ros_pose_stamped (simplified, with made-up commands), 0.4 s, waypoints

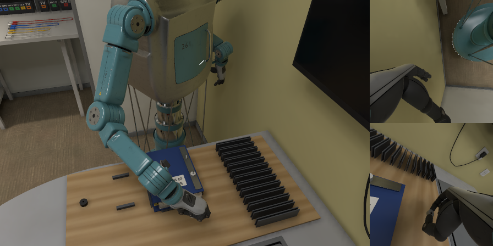R 467 -413 804, -5 6 -100, 91 42 -2, 4, tips 18 32 106, 18 60 108, 7 44 64. L 15 318 785, -80 14 -59, -60 -29 75, 96, tips 15 12 123, 21 -106 124, 4 -106 125. Base. Camera 728 -795 1592, -47 59 -66, 77 63 2
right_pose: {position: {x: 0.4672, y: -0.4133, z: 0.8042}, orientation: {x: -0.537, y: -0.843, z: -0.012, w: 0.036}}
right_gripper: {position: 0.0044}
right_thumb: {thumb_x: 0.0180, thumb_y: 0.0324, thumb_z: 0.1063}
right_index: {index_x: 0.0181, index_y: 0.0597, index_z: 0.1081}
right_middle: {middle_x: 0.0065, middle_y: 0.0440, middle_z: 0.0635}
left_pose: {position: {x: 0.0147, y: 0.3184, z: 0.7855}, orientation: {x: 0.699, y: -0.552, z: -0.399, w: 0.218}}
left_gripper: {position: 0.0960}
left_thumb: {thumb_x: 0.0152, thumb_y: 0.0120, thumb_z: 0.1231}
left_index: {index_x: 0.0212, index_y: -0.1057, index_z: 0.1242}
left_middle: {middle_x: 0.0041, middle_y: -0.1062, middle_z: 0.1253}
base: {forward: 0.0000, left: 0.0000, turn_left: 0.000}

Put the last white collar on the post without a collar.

right_pose: {position: {x: 0.4027, y: -0.3347, z: 0.8483}, orientation: {x: -0.473, y: -0.880, z: -0.016, w: 0.043}}
right_gripper: {position: 0.0000}
right_thumb: {thumb_x: 0.0180, thumb_y: 0.0366, thumb_z: 0.1038}
right_index: {index_x: 0.0192, index_y: 0.0527, index_z: 0.1052}
right_middle: {middle_x: 0.0065, middle_y: 0.0444, middle_z: 0.0628}
left_pose: {position: {x: 0.0147, y: 0.3184, z: 0.7854}, orientation: {x: 0.699, y: -0.553, z: -0.398, w: 0.217}}
